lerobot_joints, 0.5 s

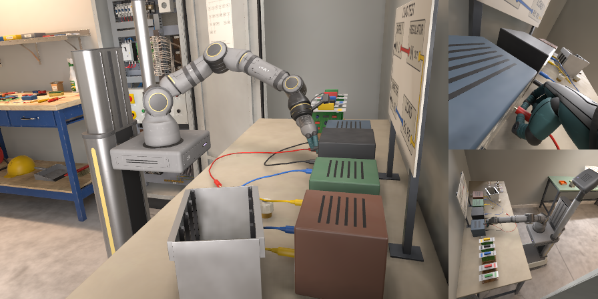R joints -31 56 -53 79 8 39 91, 625 -113 41, 34 2 -94, 6 -100 0, 2, tips 14 28 90, 16 46 91, 5 38 52. Torso joints 519. Base. Camera 685 -1079 372, -32 90 -31, 95 32 -7
{"j1.pos": -31.5, "j2.pos": 56.1, "j3.pos": -53.0, "j4.pos": 78.6, "j5.pos": 8.1, "j6.pos": 38.9, "j7.pos": 90.6, "grip.pos": 2, "thumb_x.pos": 14.0, "thumb_y.pos": 28.1, "thumb_z.pos": 89.8, "index_x.pos": 15.5, "index_y.pos": 46.5, "index_z.pos": 91.3, "middle_x.pos": 5.3, "middle_y.pos": 38.4, "middle_z.pos": 52.3, "t1.pos": 518.8, "forward.pos": 0.0, "left.pos": 0.0, "turn_left.pos": 0.0}

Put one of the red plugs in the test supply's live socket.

{"j1.pos": -35.1, "j2.pos": 52.9, "j3.pos": -54.5, "j4.pos": 85.4, "j5.pos": 7.1, "j6.pos": 35.9, "j7.pos": 90.4, "grip.pos": 5, "thumb_x.pos": 13.9, "thumb_y.pos": 26.9, "thumb_z.pos": 89.9, "index_x.pos": 15.4, "index_y.pos": 47.9, "index_z.pos": 91.5, "middle_x.pos": 5.4, "middle_y.pos": 38.4, "middle_z.pos": 52.4, "t1.pos": 518.9, "forward.pos": 0.6, "left.pos": -0.1, "turn_left.pos": 0.0}
